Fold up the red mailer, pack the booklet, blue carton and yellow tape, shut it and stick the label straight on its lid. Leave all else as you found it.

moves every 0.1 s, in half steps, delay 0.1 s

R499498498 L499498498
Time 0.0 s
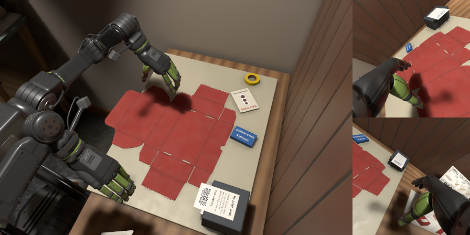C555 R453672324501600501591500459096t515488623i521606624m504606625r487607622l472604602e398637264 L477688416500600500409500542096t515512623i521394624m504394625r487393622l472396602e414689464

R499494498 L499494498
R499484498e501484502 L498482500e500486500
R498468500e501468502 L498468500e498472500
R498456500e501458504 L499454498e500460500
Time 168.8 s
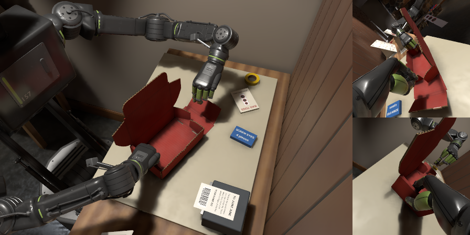C555 R468712355505598517538482591002t519543623i522563625m506558624r490543556l478542551e388678301 L511696406488597479549524584000t515455620i526450626m504452625r490459560l478460555e473674475

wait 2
Li499500500
hold
R494496500
Li500501500
hold
R496498499
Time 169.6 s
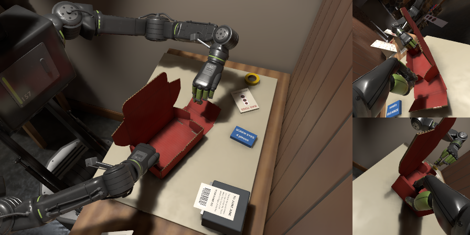C555 R467712355505598517538482591002t519543623i522563625m506558624r490543556l478542551e388678301 L511696406488597479549524584000t515455620i526450626m504451625r490459560l478460555e473674475

Lt498502501
hold
R498498499502496499500t500534479
R497496497502490499500 Li499501500
R497496497500486500500
R497496497500486500500
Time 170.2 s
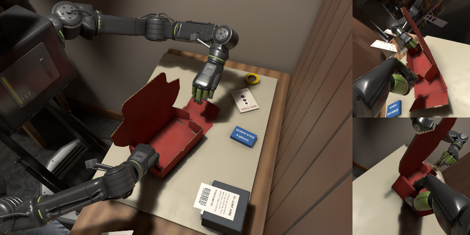C555 R467712355504598518536482592002t519543623i522563625m506558624r490543556l478542551e388678301 L511696406488597479549524584000t515455620i526450626m504451625r490459560l478460555e473674475

R497498497500486500500
R497498497499486498500
R497496497500486500500
R497496497502486499500
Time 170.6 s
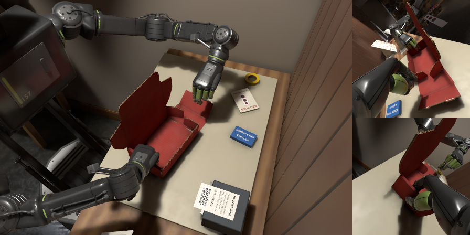C555 R467712354502598518526482595002t519543623i522563625m506558624r490543556l478542551e391677303 L511696406488597479549524584000t514455620i525450626m504451625r490459560l478460555e473674475

R497500497502490499500 Li500501500
R496506499500496500500
hold
hold
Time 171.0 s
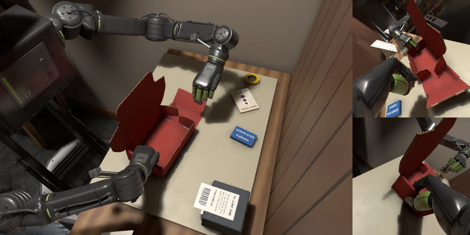C555 R467713354501598518518482597002t519543623i522563625m506558624r490543556l478542551e392677304 L511696406488597479549524584000t514455620i525450626m504451625r490459560l478460555e473674475

R498498499
hold
Li499501500
Le500508492
Li499502499e499518482
Le498524476
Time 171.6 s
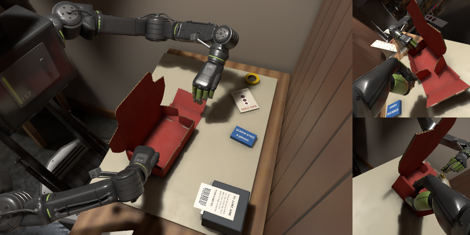C555 R467713354501598518518482597002t519543623i522563625m506558624r490543556l478542551e392677304 L511696406488597479549524584000t514455620i525450626m504451625r490459560l478460555e473675475

Le497526472
Le497524472
hold
hold
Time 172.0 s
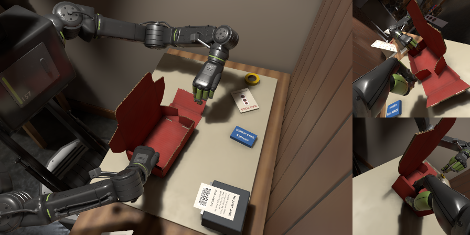C555 R467713354501598518518482597002t519543623i522563625m506558624r490543556l478542551e392677304 L511696406488597479549524584000t513456621i524453625m504451625r490459560l478460555e472680470

Lt499501500
hold
hold
R498496501t499520491i500489497m500491496 L493494506496492501500t499503501i502495502m500498500r500500501
R496492501t500502500i500499500m500499500 L489492511492482502500t499515503i503485504m500487502r500500502l501500502
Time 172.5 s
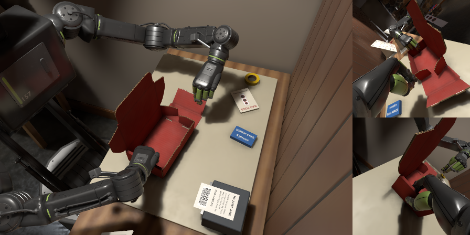C555 R467713354501598518518482597002t519543623i522563625m506558624r490543556l478542551e392677304 L511696406488597479548524584000t513457621i524453624m504450626r490459560l478460555e472681469

R496484501t500498500i500502500m500502500 L488492516488480501500t499530502i502472503m499473502l501501503
R496476501t500497500i499504500m500504500 L487492514488480501500t500532501i502466501m501473500r500500502
R498468499t498487500i500509500m500509500r500499502l500499501e505480495 L489492513490480503500t501521500i500477498m501479498r500500502l500500502
R498464499501502502500t497482500i501511499m500512500r500497503l500499503 L489492511490480503500i498488497m502489498r500500502l500500502
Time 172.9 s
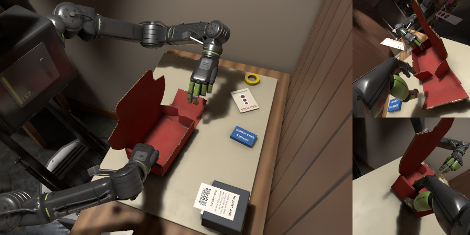C555 R466709354501598518518482597010t519540624i522567625m506562624r490543556l478542551e392676304 L509695409491595470535532588049t512487623i527422628m504423627r490459563l479461558e467685477

R498464501501510512500t497486501i501505500m500507501r500498506l501498506 L487494512488480503500t501502500r500500502
R499468504504518522500t497494500i501497500m500502501r500500505l501499504 L487494514488480503500t501500501
R500468506503522526500i501494500r500500503 L488492516490480503500i499499500r500501501
R501470512503522526500t499505500m500495500r500499505l501499504 L487492514490480503500t501500501r500501501
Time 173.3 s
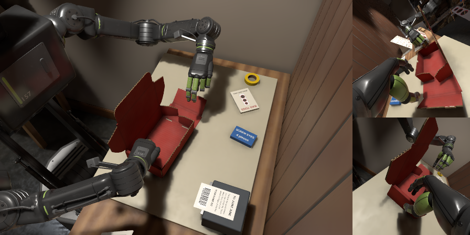C555 R466702355492598520528483594032t516525624i523572625m506570625r490541562l478540556e394672303 L507694412494592461521539590061t513492624i525416625m506416626r490459565l479461560e461689485

R504482530499520527500i500495500m500495500r500499504 L487494514490482503500
R508496547496518530500m500495500 L489494513488482503500t501499500m501500500
R512508561494514531500t500504500i500496500m500495500l500500501 L491496515488480503500
R513518563493512529500i500495500 L495502520490480503500
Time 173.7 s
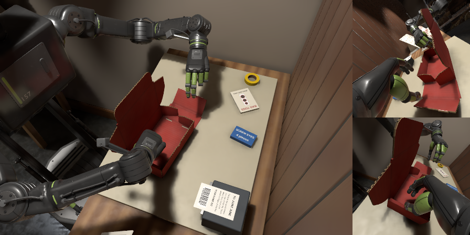C555 R467700363474594521544492589022t515529624i523566625m506565625r490540566l479539559e399668307 L505693415498588453507547588061t514491624i524415625m506416626r490460566l479461560e454692492

R510546553496508518500t500502499i500498499m500498499 L504514530494482502500
R508568537t501511497i499494499m500494498r500500498l500501498e515524531 L512524538498484501500
R505568526t500502500i500499500m500498500r500500499l500501500 L516534537500488500500
R502550516t500508498i500496499m500496499r500500498l500500498 L515542531500490500500
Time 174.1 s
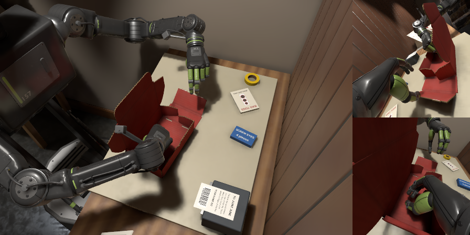C555 R470711373464591520549500587009t516536623i523561625m506559624r490540565l479539559e406671316 L507697422503587450494550586060t515491624i524415625m507416626r490460566l479461560e447695497

R498526509t499494502i501502501m500503501r500500501l500500501 L509544520
R499506502i501501501 L503540510
Rt499494502 L499524502
R498498499
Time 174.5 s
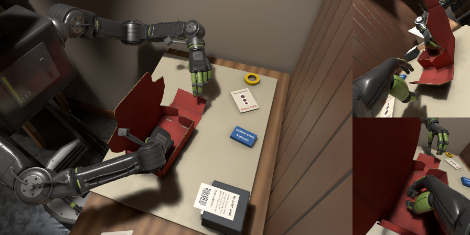C555 R470716375465591520549499587014t515533624i524562625m506561625r490540566l478539559e406674319 L509706425505586450491550586060t515491624i524415625m507416626r490460566l479461560e443698498

hold
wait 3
L496496501
hold
hold
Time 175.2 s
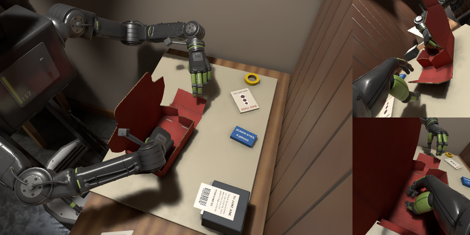C555 R470716375465591520549499587015t515532625i524562626m506561625r490540566l478539559e406674319 L509706425505587450492550586060t515491624i524415625m507416626r490460566l479461560e443699498

hold
R498502499 L498496499
R498506499
R496510501
R496512501
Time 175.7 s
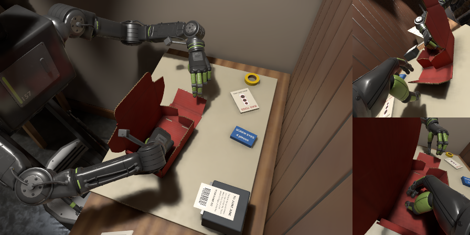C555 R470717375465591521549499587015t515532625i524562626m506561625r490540566l478539559e406674319 L509706425505587450492550586060t515491624i524415625m507416626r490460566l479461560e443699498

R496516499
R497518497m500503503
R497520495
Rm500505504
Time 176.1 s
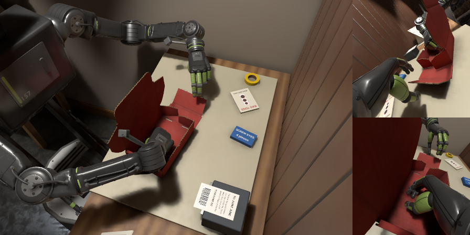C555 R470717376466591521549498587014t515531625i524562626m506559623r490540566l478539559e406675319 L509706426505587450492550586060t515491624i524415625m507416626r490460566l479461560e443698498

R495522495m500506504
Rm500507505
Rt500501499
Rm500508505
Rm500509506
R495524495m500510506 L496506493496504499500t500502500i500498500m500498500
R495524495497500503500m500511507 L487518483489516499500
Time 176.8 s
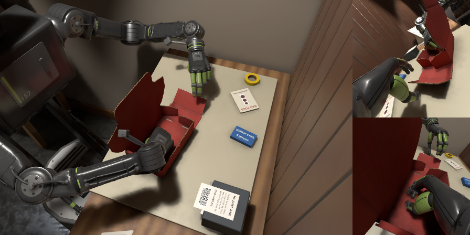C555 R470717376466592521549498587013t515532624i524562626m506558623r490540566l478539559e406675320 L509706425505586450492551586060t515491624i524415625m507415626r490460566l479461560e443699498

Rm500512507 L483526474483524498500t500504500i500497500m500496500
Rm500513507 L481526468479526499500
Rm500514508 L483518474484522500500
Rm500515508 L490508486
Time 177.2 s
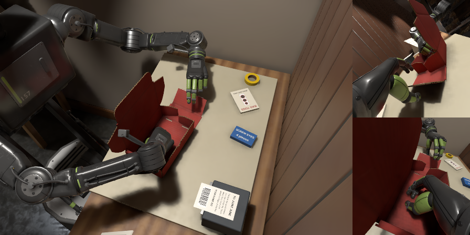C555 R470717376466592521549498587013t515532624i524562626m506558623r490540566l478539559e406675320 L505711420496579439506561579067t514494624i524412626m507412626r490460566l479461560e443703492

Rm500516508 L499500496498502501500
Rm500517508
Rm500518508
R495526495
Rm499519508
R495526495m499520508 L501502498
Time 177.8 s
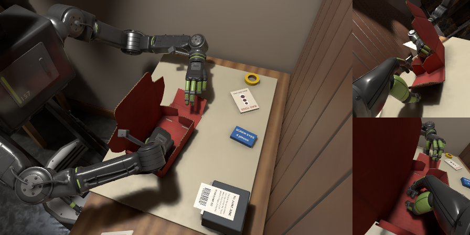C555 R470717375466592521549498587013t515532624i524562626m506558624r490540566l478539559e406675320 L504711419494578437508563577068t514495624i524412625m507411626r490460566l479461560e444704489

R495524495
Rm499521508
Rm500522507
hold
Rm500523507
Le505484519
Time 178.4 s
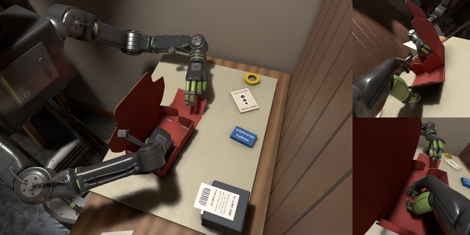C555 R470717375466592521549498587014t515532624i524562626m506560625r490540566l478539559e406675319 L504712419494578437508563577068t514495624i524412625m507411626r490460566l479461560e444704489

Le507468535
Rm499523507 Le508462539
R496524499 Le509464535
Rm499524507
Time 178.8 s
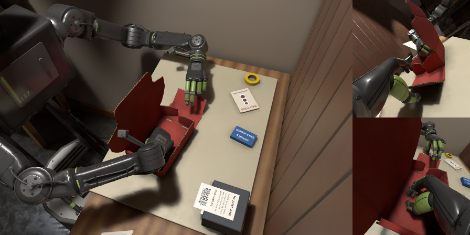C555 R470717375466592521549498587014t515532624i524562626m506560625r490540566l478539559e406674319 L504712419494578437508563577068t514495624i524412625m507411626r490460566l479461560e445699495

L500498500
hold
Rm500525507
hold
L499500496500502500500t501501500i500498500m500499500
Rm500526507 L492502486494510502500
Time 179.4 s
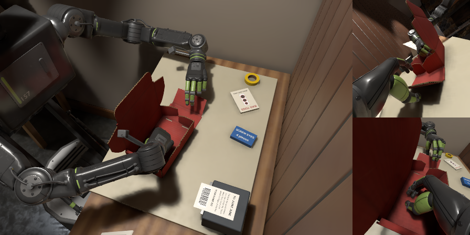C555 R470717375466592521549498587014t515532624i524562626m506561625r490540566l478539559e406675319 L504712419494578437508563577068t514495624i524412625m507411626r490460566l479461560e446696498

L485504475490518503500
L484504471490520503500
L486500471494520502500
Rm499526506 L487498473496518501500
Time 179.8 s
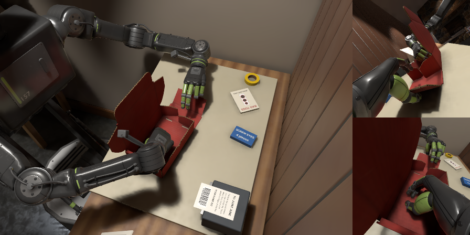C555 R470717375466592521549498587014t515532624i524562626m506561625r490540566l478539559e406675319 L501712414485574434516568572070t515495624i524411626m507411625r490460566l479461560e448698493

Rm499527506 L485498475496518501500
L486494479492518502500
L489488480489518505500
Rt500499501 L493484481485518506500t501496501
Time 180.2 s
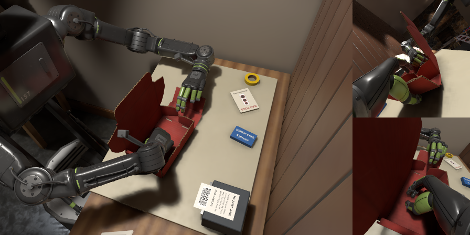C555 R470717375466592521549498587014t515532624i524562626m506561624r490540566l478539559e406675319 L498711410475570433525571566073t515499624i524411626m507411625r490460566l479461560e452699486

L496478485483516507500
L493472481482512509500t500493501
L488466478482510509500t499490501e507502480
L482464470485506506500t500485501
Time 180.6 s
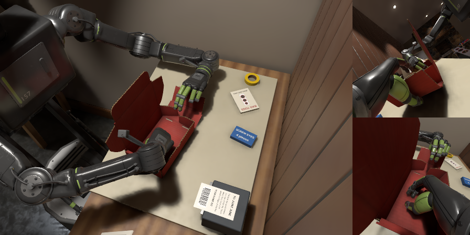C555 R470717375466592521549498587015t515531625i524562626m506560623r490540566l478539559e406675319 L497707407465561429527579554081t514506623i524411626m507411625r490460566l479461560e455700480

L478466462491502504500t501492502
R493526498m500528509 L480474464495500503500t502485502i499504500m500505499r500500499l500500499
R493526498 L478484464493502504500t504473502i499510500m499510499r500500497l501500497
R493526498 L478492462491502504500t505457501i499516500m499515498
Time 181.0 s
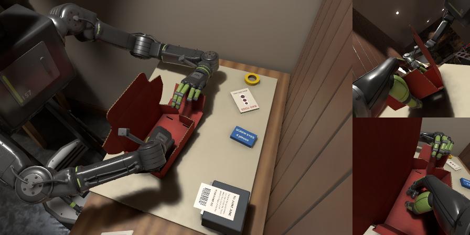C555 R471716375466592521549498587013t515531625i524562626m506557621r490540566l478539559e406674319 L495702404463557427526582551082t511510622i524413626m507413625r490460565l478461559e456700478

R493526498 L476494463t506452498i499516499m499515497r500500497l501499497
R493528496m500533511 L482496472495500503500t504465500i499507500m500506499r500500497l501500497
R493528498 Lt504491501i501489500m501489502r500500502l500500502
R493526498m500534511 Lt504490501r500500502l500501503
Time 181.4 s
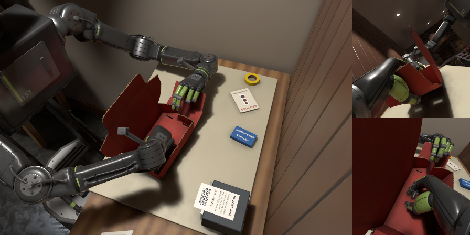C555 R471715375466592521549498587012t515531625i524562626m506556620r490540566l478539559e406673319 L494701402462555426526583549055t512499624i522429625m506428623r490460562l479460556e455701477

R493524498 Lt505487501l500501504
Lt505485501r500500502l500500503
R494522500m501534510 Lt504483501l500500501
Rm501535510 Lt505481500
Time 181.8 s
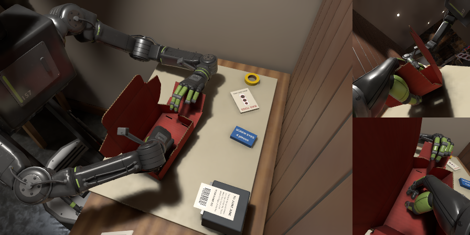C555 R471714375466592520549499587013t515531625i524562626m506556621r490540566l478539559e406673318 L493701401462555425526583548070t514501624i524415625m507415625r490460565l479461560e455702477

Lt504483501i500497500m500497500
Rm501535510 L488498487498502507500t504482501
R494522502m501536510 L493496496t504482501i500496500m500496500
L497498503498504507500t505481501
R495522503m501535509 L500500508501502504500
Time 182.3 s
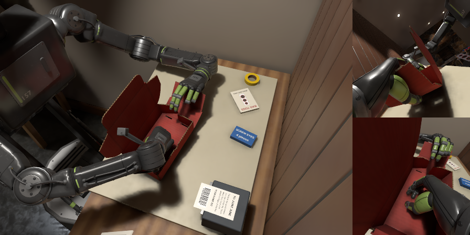C555 R470714374466592520549499587013t515531625i524562626m506557621r490540566l478539559e406673318 L493701401462555425526584548072t514500624i524413625m507412625r490460566l479461560e455702477

L506508515503500503500t505480501
L511514524504500501500
L513518526510498497500t504483500
Rm500529507 L512520524515494494500
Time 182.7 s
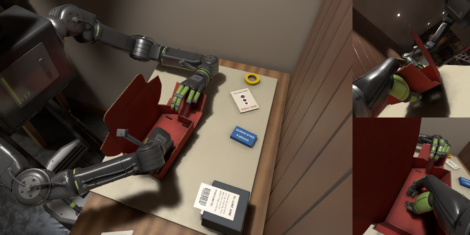C555 R470715374466592521549499587016t515531625i524562626m506563624r490540566l478539559e406673318 L495704404460555427526583549067t517493625i524411625m507410625r490460566l479461560e455701477

Rm500526506 L507522519517490493500t500489499l501500499
R493520506m499521505 L504518515517486493500t499491499
Rm499515504 L505514511517482493500t498494499
R494518502m499510504 L507510513515480494500t497496500e484490540
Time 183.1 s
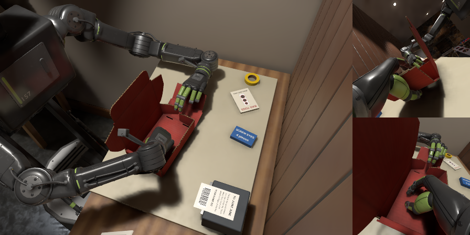C555 R471715375466592521549498587022t515531625i524562626m507575628r490540566l478539559e406674319 L497710409468565431526576559063t519488625i524411625m507410625r490460566l479460560e454700482

R494520500m499505503 L518504528514474496500t496497500l500501498
Rm499500502 L528500542514466496500t496497500i500501500m500501500
R492522500m498492500 L531494548514464498500t497498500l499502497
Rm498483499 L530488542514466498500t499499500
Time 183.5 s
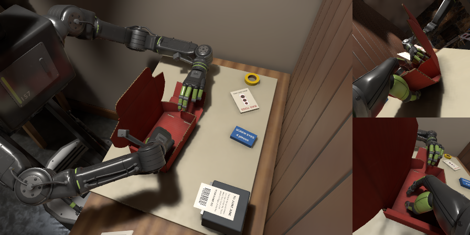C555 R471716375467592522549497587029t515531625i524562626m508588631r490540566l478539559e406674319 L500713413481572433518570569063t515489624i524411625m507410625r490459567l480457563e449699491

R490526494t500503499i499499499m498486498 L526490528513474501500t500499501m499503500
R489528490t502518494i498491497m498507496r500500498l501500499 Lt501498501m497505501l499505494
Rt504530486i497484494m498493494r500500497l501500497 Lt502498501m497506500l499505495
Rt503527487 Lt501501500m499501500l500502499
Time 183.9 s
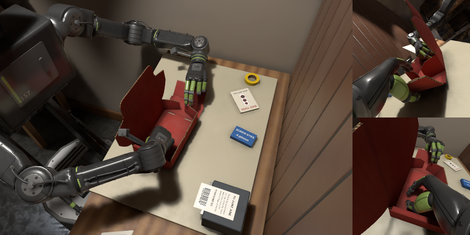C555 R471716376466592522548497587019t515538623i523559624m508584628r490540566l478539559e407675320 L504712419491575435510566575064t514491625i524412625m507411625r490460566l479460560e447696496

R495520495t503521487i498488494m497488497r500500497l501500497 Lt501503500l500500501
R496520493t504518489i498486494r500500497l501500498 Lt501504500m501499500
R496520491l500500498
R495522489t505510494i498489495r500500497l500500498 L495500497
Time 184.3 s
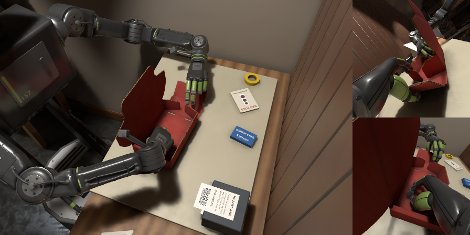C555 R471718376466591522548497588000t514557614i523553622m508584623r490540562l479540556e406675320 L505712419491576436507565576066t515493625i524412625m506412625r490460566l479461559e446696497

R493522489t505505497i498493497m498492501l500500498
R493524489t504502499i498495498m498495502r500501497l500501498
Rt503496502i499499499m498499502r500501497l500501498
R494526491t502489505i501503502m497503503l500501498
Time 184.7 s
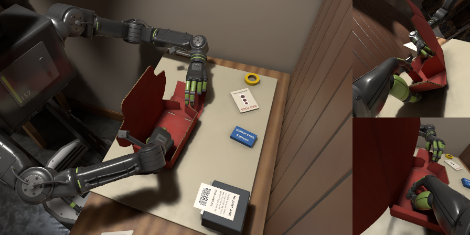C555 R471718376467592522548496588000t514559614i522550622m509583623r490540559l479540553e406676320 L504712419491576436507565576068t515495625i524412625m507412625r490460566l479461560e446696497

Rt502483507i502507504m497508503r500501497l500501498
Rt501479508i502509504m497510503l500501498 Le496518486
Rt501483506r499502500l500501500 Le493532473
Rt502498500i500498499m497505503r499501503l501500502 Le493534467
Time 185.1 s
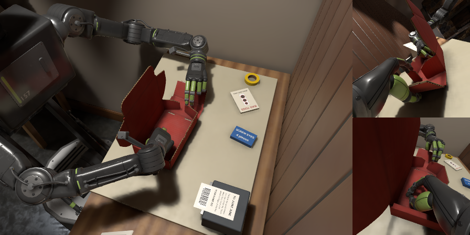C555 R471718376467592523548496587009t513547619i524557625m509584622r490541555l478541550e406676320 L504712419491576436507565576068t515495625i524412625m507412625r490460566l479461560e446698496

Rt503513493i498490496m497499503
Rt504523487i497485493m497494502r500500501
Rt505522488i497487493m497491502
Rt505517491r500501498l500500499
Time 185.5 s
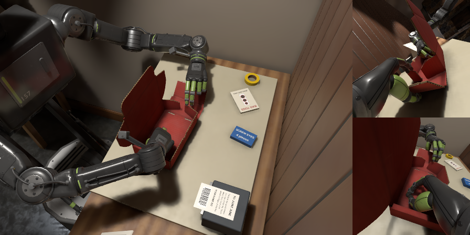C555 R471718376466591522548496588005t515549618i523554624m509584622r490542558l479541552e406676320 L504712419491576436507565576068t515495625i524412625m507412625r490460566l479461560e445702492

Rt505511494
Rt505508495i498491496
R493526489t505506497i498492497m497494502
Rt504504497i498493497m497495502
Rt504503498i498494497m497496502 L504498509
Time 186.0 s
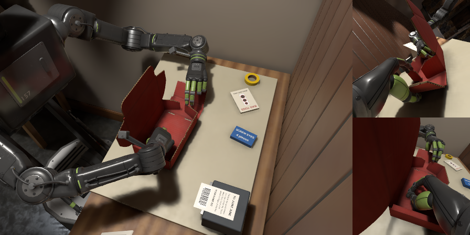C555 R471718376467592523548496587000t513558614i523552622m509583622r490543556l478541551e406676320 L504712419491576436507565576068t515495625i524412625m507412625r490460566l479461560e445702492

Rt504499500i499496498m497499502r500501498l500501499 L511496526i500501500m500501500
Rt503492504i501501501m497503503l500501498 L514492538t500490500i500512500m500511500
Rt502485506i502505502m497507503r500501498 L513492540502500499500
Rt501480507i502508503m497510503r500501498l500501498 L509484533508496500500t500490500i500505500m500505500
